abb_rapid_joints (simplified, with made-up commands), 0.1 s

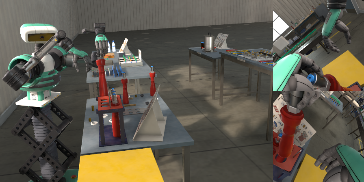R joints 98 69 -54 127 89 -94 43, 396 -206 491, 1 -1 -100, 97 24 0, 38, tips 15 20 125, 21 73 126, 4 73 126, -12 74 122, -28 76 109. L joints 84 18 -37 96 84 -89 -2, 450 -43 547, 7 -24 -97, -29 92 -25, 20, tips 15 -30 124, 22 -66 125, 4 -66 126, -13 -59 122, -28 -61 110. Torso joints 287. Base. Camera 977 -1678 799, -18 94 -28, 98 17 -5
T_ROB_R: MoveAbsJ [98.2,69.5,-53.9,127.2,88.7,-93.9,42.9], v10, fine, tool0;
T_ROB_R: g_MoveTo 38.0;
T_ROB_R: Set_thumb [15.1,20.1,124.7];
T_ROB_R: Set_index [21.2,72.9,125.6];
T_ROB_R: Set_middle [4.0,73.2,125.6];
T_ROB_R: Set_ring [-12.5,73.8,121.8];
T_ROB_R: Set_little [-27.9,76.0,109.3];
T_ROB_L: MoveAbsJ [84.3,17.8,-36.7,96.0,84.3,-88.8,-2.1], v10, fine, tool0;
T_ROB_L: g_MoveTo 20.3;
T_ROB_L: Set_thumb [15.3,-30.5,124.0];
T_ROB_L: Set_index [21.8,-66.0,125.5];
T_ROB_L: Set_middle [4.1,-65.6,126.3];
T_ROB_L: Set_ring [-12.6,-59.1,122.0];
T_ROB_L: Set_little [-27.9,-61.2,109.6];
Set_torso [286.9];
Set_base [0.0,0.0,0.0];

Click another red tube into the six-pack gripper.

T_ROB_R: MoveAbsJ [98.2,69.6,-53.9,127.2,88.7,-93.9,42.9], v10, fine, tool0;
T_ROB_R: g_MoveTo 38.1;
T_ROB_R: Set_thumb [15.0,20.2,124.7];
T_ROB_R: Set_middle [4.0,73.3,125.7];
T_ROB_R: Set_ring [-12.4,74.3,121.8];
T_ROB_R: Set_little [-27.8,76.2,109.3];
T_ROB_L: MoveAbsJ [78.8,19.8,-37.1,100.6,82.4,-85.5,-2.6], v300, fine, tool0;
T_ROB_L: g_MoveTo 5.3;
T_ROB_L: Set_thumb [17.4,-53.9,115.8];
T_ROB_L: Set_index [20.5,-50.3,120.5];
T_ROB_L: Set_middle [4.7,-55.8,122.7];
Set_base [0.0,0.1,0.0];
